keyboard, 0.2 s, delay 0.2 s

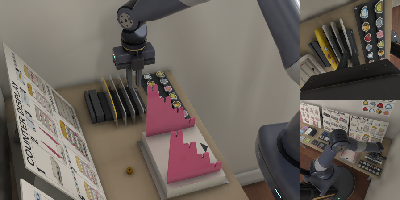R -29 718 923, 0 100 0, 95 0 31, 14. Base. Camera 788, 2 65 76, 100 -3 0

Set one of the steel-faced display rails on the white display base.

> f16
